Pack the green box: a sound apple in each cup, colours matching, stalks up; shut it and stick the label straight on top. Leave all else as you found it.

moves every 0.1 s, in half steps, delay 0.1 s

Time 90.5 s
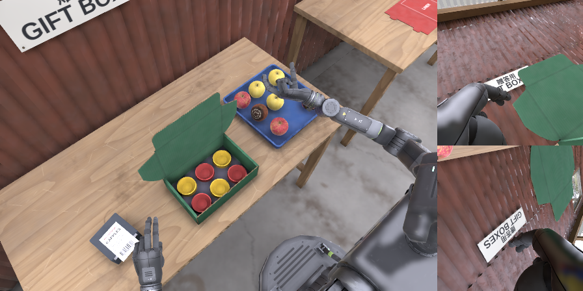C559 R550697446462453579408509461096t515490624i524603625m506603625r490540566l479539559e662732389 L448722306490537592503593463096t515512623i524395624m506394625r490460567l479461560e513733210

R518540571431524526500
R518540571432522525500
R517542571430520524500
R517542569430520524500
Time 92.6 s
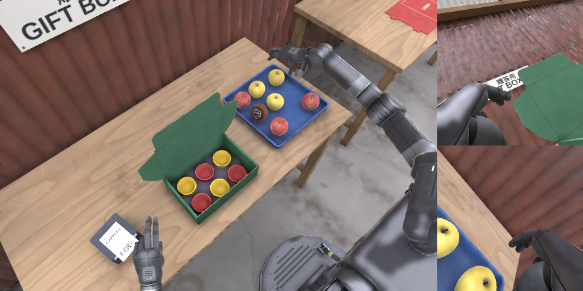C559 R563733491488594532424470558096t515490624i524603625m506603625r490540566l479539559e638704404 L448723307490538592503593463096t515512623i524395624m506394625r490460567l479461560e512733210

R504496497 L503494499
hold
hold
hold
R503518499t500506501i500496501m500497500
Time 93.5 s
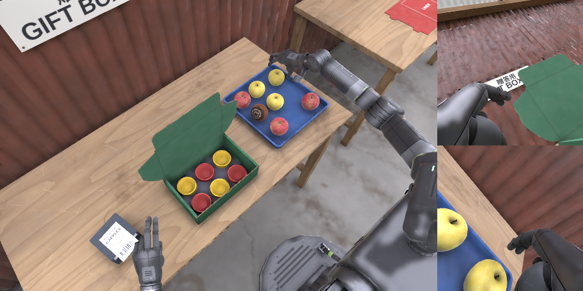C559 R563742491488594532424470558085t516498625i524596626m506599625r490540566l479539559e638707403 L448722307490538592503593463096t515512623i524395624m506394625r490460567l479461560e512733209

R503548499t499504500i500496500m501495500
R503528499t500504500m500495500
R503516499t500504500i500497500m500495500
Rt500504500i500496500m500495500
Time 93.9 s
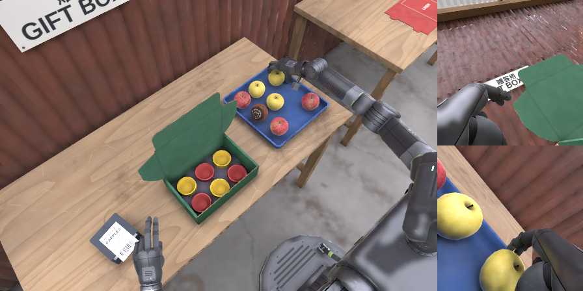C559 R563751491488594532424470558075t515502625i524592626m506593625r490540566l479539559e636711402 L448722307490537592503593463096t515512623i524395624m506394625r490460567l479461560e513733209

Rt500504500i500496500m501500500
Rt500504500i500496500m500501500
Rt500504500i500501500
Ri500502500
Rt500501500i500498500m500498500
Rt500506500i500495500m500496500r500501498l500501499
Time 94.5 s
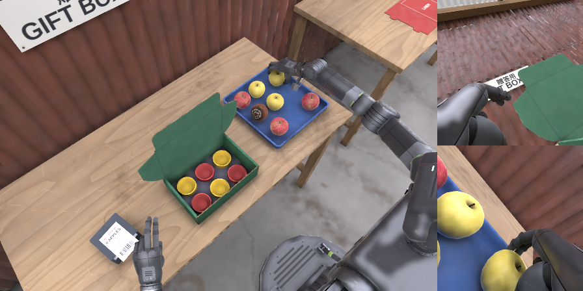C559 R563752491488594532424470558068t515508625i524590625m506591625r490540566l478539559e636711402 L448722307490537592503593463096t515512623i524395624m506394625r490460567l479461560e512733209

Rt501510500i499493500m500494500r500500497l501500497
Rt501511500l501501497
Rt501512499i499493500m500494499r500500497
Rr500500497l501501498
Ri500493500r500500497l500500498
Rr500500497l500500498
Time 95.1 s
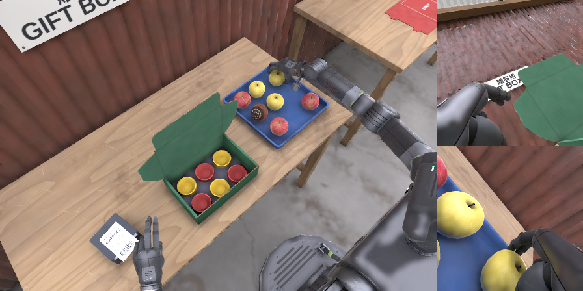C559 R563752491488594532424470558065t515509624i524589625m506590625r490540562l479540555e636711402 L448722307490537592503593463096t515512623i524395624m506394625r490460567l479461560e512733209

R501484498m500495500r500500497l500500498
R500462496
R496434485r500501497l500501498
R493414470500496500500e532474511
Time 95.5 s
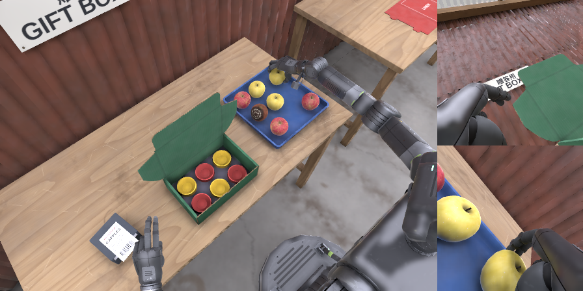C559 R562748490488594532424470558066t515509624i524589625m506590625r490540559l479540553e637711402 L448722307490538592503593463096t515512623i524395624m506394625r490460567l479461560e513733209

R486406451500492500500
R481408435500490500500
R473424418499490502500t500511500r499501499l500501499 L503498499
R470446407499490502500
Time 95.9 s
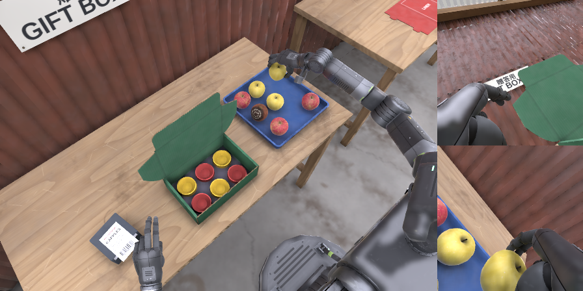C559 R559730480486594532422470554066t515509624i524589625m506590625r490541557l478541552e644706404 L448722307490537592503593463096t515512623i524395624m506394625r490460567l479461560e513733209

R467470399498490499500
R463486393498490499500r500502499
R462494388500490500500
R462498383500490500500e504514495
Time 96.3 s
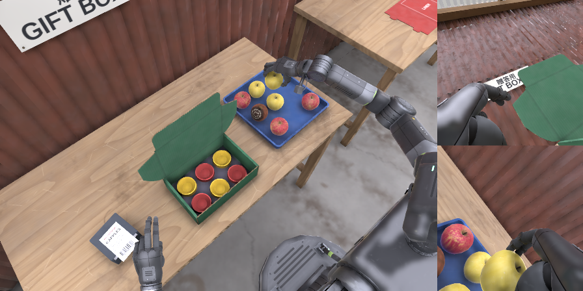C559 R552725460484594530418470549066t515508625i524588625m506589625r490542556l478542551e648708404 L448722307490537592503593463096t515512623i524395624m506394625r490460567l479461560e513733209

R463496384500490500500e497510496
R463498386497490501500e488512497
R461498385497488501500
R462498388500488500500
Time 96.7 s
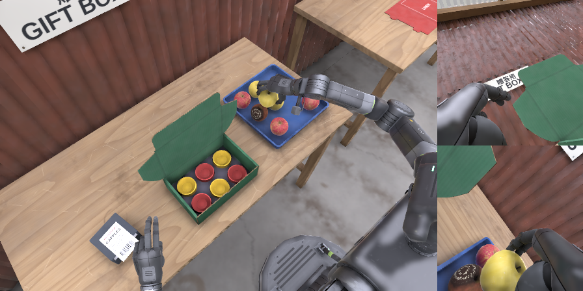C559 R543725436482594529415470543066t515508625i524588625m506589625r490543556l478542551e648711403 L448722307490537592503593463096t515512623i524395624m506394625r490460567l479461560e513733209

R462496388500490500500
R463498386500490500500
R457496392500490500500
R447496400500490500500
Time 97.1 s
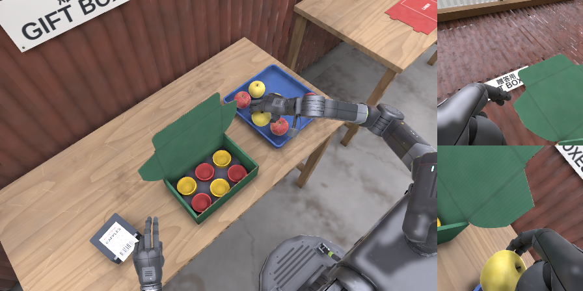C559 R535725414480594528412470537066t515508625i524588625m506589625r490543556l478542551e641714401 L448722307490537592503593463096t515512623i524395624m506394625r490460567l479461560e513733209

R433496409498490499500e423502484
R418498422498490499500e414496480
R407496430499490502500e406494474
R404496433499490502500e404494468
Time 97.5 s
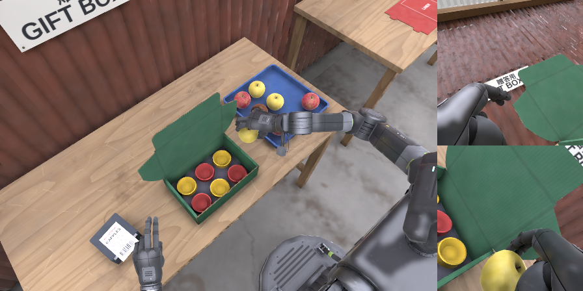C559 R520725396479594526410471531066t515508625i524588625m506589625r490543556l478542551e626715398 L448722307490537592503593463096t515512623i524395624m506394625r490460567l479461560e513733209

R403496434500490500500
R403496434502488501500
R401496434501488503500
R403496434501490503500
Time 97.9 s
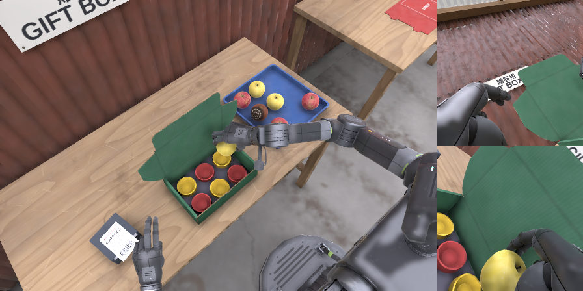C559 R500725383477594525407471524066t515508625i524588625m506589625r490543556l478542551e607713391 L448722307490537592503593463096t515512623i524395624m506394625r490460567l479461560e513733209

R404496433499490502500e416462448
R404498433500490500500e421438452
R407502436500490500500e425424452
R409510440499490502500e430426443
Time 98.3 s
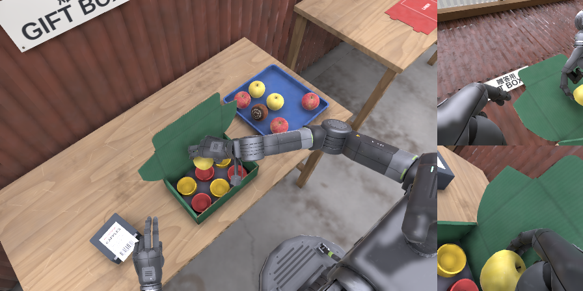C559 R480725370476594523406471518066t515508625i524588625m506589625r490543556l478542551e590706380 L448722307490538592503593463096t515512623i524395624m506394625r490460567l479461560e513733209

R426514450501492503500e443440443
R448510465501494503500e459456453
R473506482e475474470
R491500496
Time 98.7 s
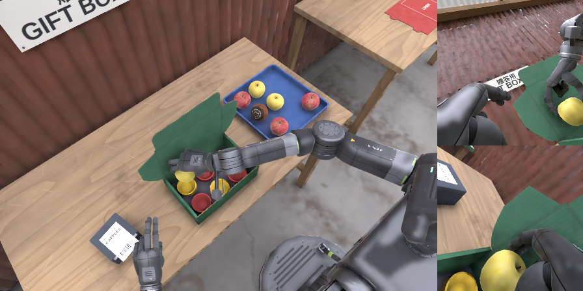C559 R466728360474594522405471513066t515508625i524588625m506589625r490543556l478542551e578694370 L448722306490537592503593463096t515512623i524395624m506394625r490460567l479461560e513733209

hold
hold
R503496499
R503500499
R503522499e498504495
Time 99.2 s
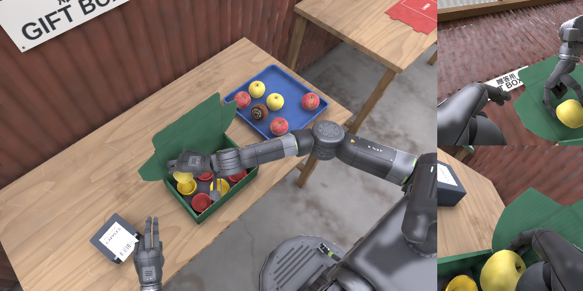C559 R465729360474594522405470513066t515508625i524588625m506589625r490543556l478542551e577693368 L448722307490538592503593463096t515512623i524395624m506394625r490460567l479461560e513733209

R503548499e497516492
R502570501e497532487
R501580498e497542483
R502570501
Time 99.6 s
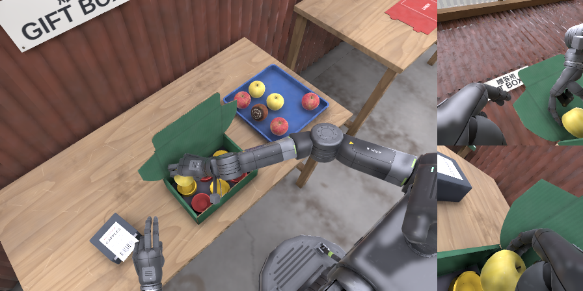C559 R465737360474594522405470513066t515508625i524588625m506589625r490543556l478542551e577696367 L448722307490537592503593463096t515512623i524395624m506394625r490460567l479461560e513733209

R503554499
R503532499
R504514497
R503502499
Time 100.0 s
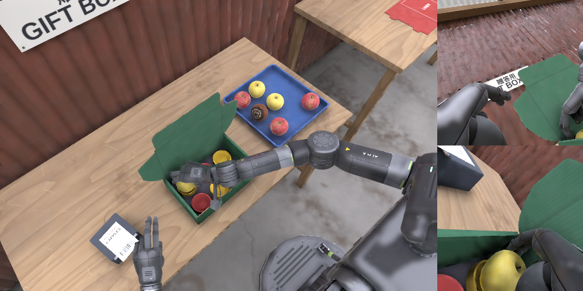C559 R464750360474594522405470513066t515508625i524588625m506589625r490543556l478542551e577702365 L448722307490537592503593463096t515512623i524395624m506394625r490460567l479461560e513733209

hold
hold
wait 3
R504494500
hold
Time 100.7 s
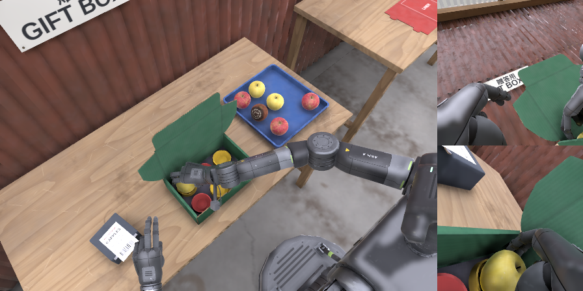C559 R464750360474594522405470513066t515508625i524588625m506589625r490543556l478542551e577703365 L448722307490537592503593463096t515512623i524395624m506394625r490460567l479461560e513733209

hold
hold
R503498499t499509500i499496501m500496500
Rt500503500i500499500m500499500
R504498500t500499500i500501500m500501500
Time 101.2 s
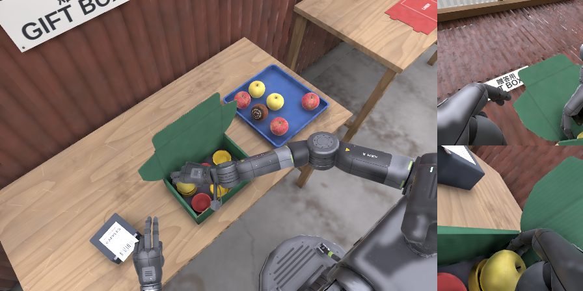C559 R464750360474594522405470513066t515508625i524588625m506589625r490543556l478542551e577703365 L448722307490537592503593463096t515512623i524395624m506394625r490460567l479461560e513733209

Ri500501500m500501500
Rt500498500i500502500m500502500
Rt500498500i500503500m500503500
Rt500493500i500505500m500506500r500499501l500499501
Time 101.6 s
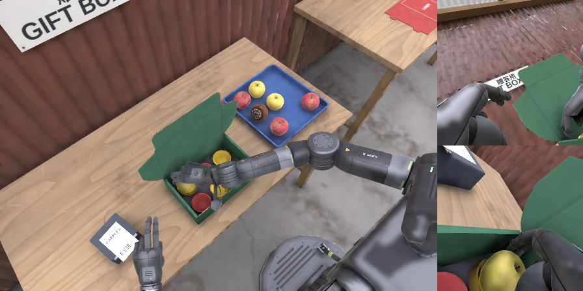C559 R465750360474594522405470513069t515506625i524590625m506591625r490543556l478542551e577703365 L448722307490537592503593463096t515512623i524395624m506394625r490460567l479461560e513733209

R503492499t500488500i500510500m500510500r500499502
R504474500t500487499i500510500m500511500r500498506l501498505
R513452502t500491499i499505500m500507500r500499504l501499504
R530436511496500500500i500503500r500497504l501499506
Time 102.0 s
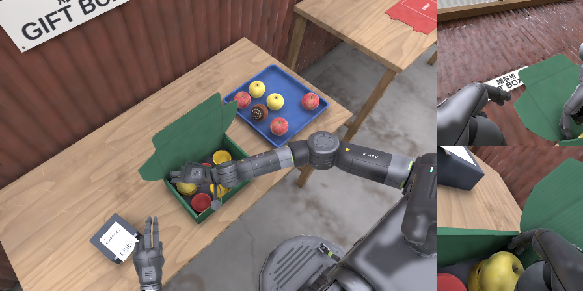C559 R465749360474594522405470513091t515495625i524600626m507601626r490542558l478541552e577702366 L448722307490537592503593463096t515512623i524395624m506394625r490460567l479461560e513733209

R550430520493498501500i500501500r500499505e536468562
R571434537491498500500l500499504e556470581
R586446547489498499500l500500502e569476585
R594466557487498498500r500500502l500500501
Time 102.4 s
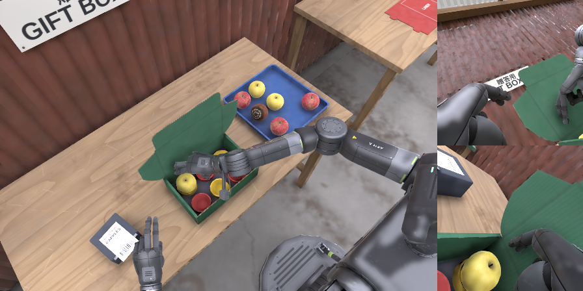C559 R473736364473594518405470513096t515491624i524603625m507604626r490540564l479539558e585697377 L448722307490537592503593463096t515512623i524395624m506394625r490460567l479461560e513733209

R596478563487498498500r500500501
R598492568487498498500
R599498571487498498500e602504561
R599500571487498500500e601500552
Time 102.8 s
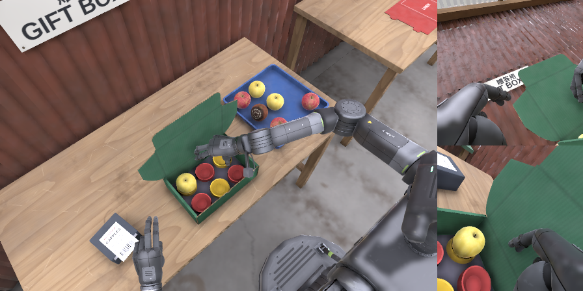C559 R491731376473596511405472514096t515491624i524603625m507604626r490540566l478539559e603696393 L448722307490537592503593463096t515512623i524395624m506394625r490460567l479461560e513733209

R599500571487500500500e605498545
R599500571487500498500
R597500570487498498500
R597500570487498498500
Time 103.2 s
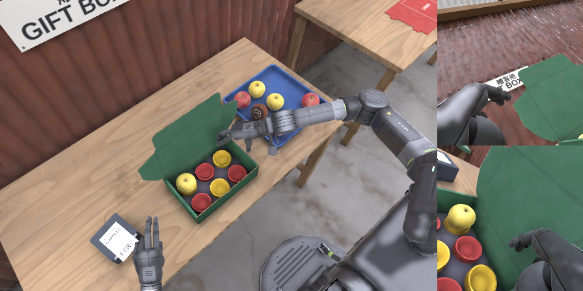C559 R511731389473596502405473516096t515491624i524603625m507604626r490540566l478539559e624696403 L448722307490537592503593463096t515512623i524395624m506394625r490460567l479461560e513733209

R597500570487498498500
R596500572489498499500
R596500572488498501500e592492503
R598500573487498500500
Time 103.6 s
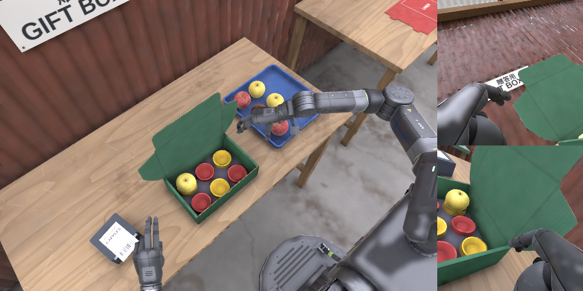C559 R530732403474596494405475517096t515491624i524603625m507604626r490540566l478539559e644696406 L448722307490537592503593463096t515512623i524395624m506394625r490460567l479461560e513733209

R597498570487498498500
R594502566489498499500
R584504559489498499500
R565502545
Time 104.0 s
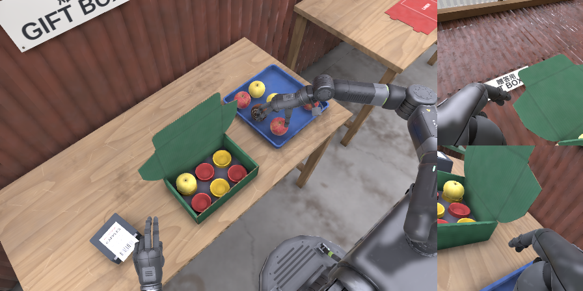C559 R549732417474595486404476518096t515491624i524603625m507604626r490540566l478539559e661696405 L448722307490537592503593463096t515512623i524395624m506394625r490460567l479461560e513733209

R543500530494500499500
R522500515
hold
hold
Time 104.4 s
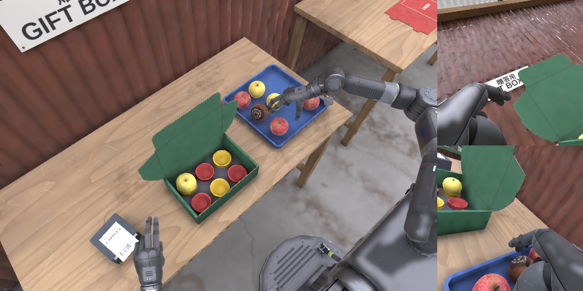C559 R558733423474595482404477519096t515491624i524603625m507604626r490540566l478539559e667697403 L448722307490537592503593463096t515512623i524395624m506394625r490460567l479461560e513733209

hold
hold
hold
R500500500
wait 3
R502520501t500504501i500498500m500498500
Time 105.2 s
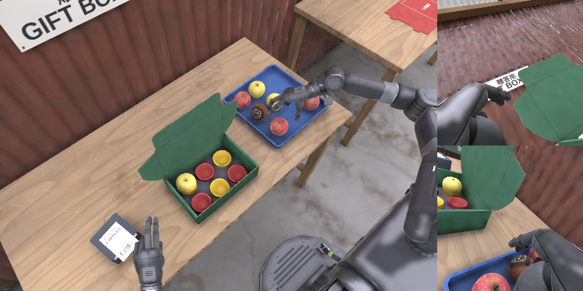C559 R558733424474595482404478519096t515491624i524603625m507604626r490540566l478539559e667697403 L448722307490537592503593463096t515512623i524395624m506394625r490460567l479461560e513733209

R500544500t500506501i500496500m500496500
R499564502i500497500m500496500e496520498
R499570502t500504500i500501499m500495500
R501564503t500503500m500495500
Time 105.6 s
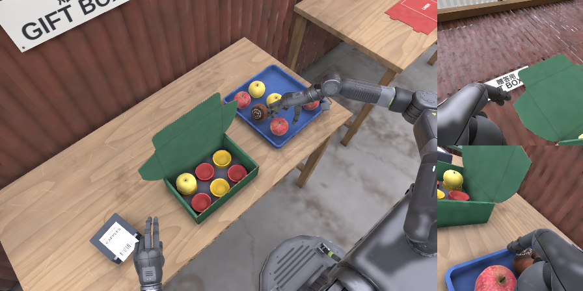C559 R558742424474595481404478519086t515496625i524595627m506600625r490540566l478539559e666700403 L448722307490537592503593463096t515512623i524395624m506394625r490460567l479461560e513733209

R502550501t500503500i500504498m500495500
R502530501t500503500i500509498m500495500
R500516500t500503500m500495500
R500506500t500503500m500495500
